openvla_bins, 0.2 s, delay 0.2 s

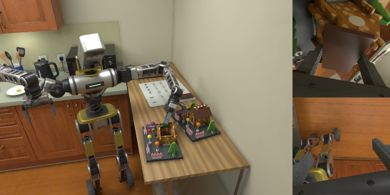R -541 97 1074, 3 86 51, -91 23 -34, 110. L 122 157 1291, -36 92 -17, 5 -16 -99, 65. Base. Camera 914, -3 -86 -51

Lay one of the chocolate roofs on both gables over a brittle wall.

128 128 128 128 128 128 255 128 128 128 129 128 127 180 128 128 128
